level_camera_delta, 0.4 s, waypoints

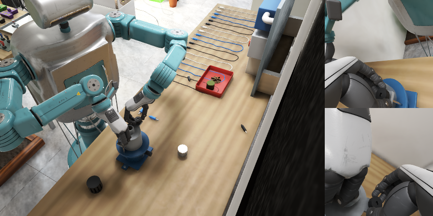R -170 747 549, 0 100 -1, 65 -1 -76, 20, tips 15 28 124, 22 63 125, 4 64 125. L -119 748 643, 0 100 0, 95 0 32, 20, tips 16 -29 124, 22 -64 126, 3 -64 125. Camera 920, -2 73 68, 100 3 0

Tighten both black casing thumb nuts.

R500500500500500500509t500495500i500506500m500505500 L500499500500500500510t500505500i500493500m500495500
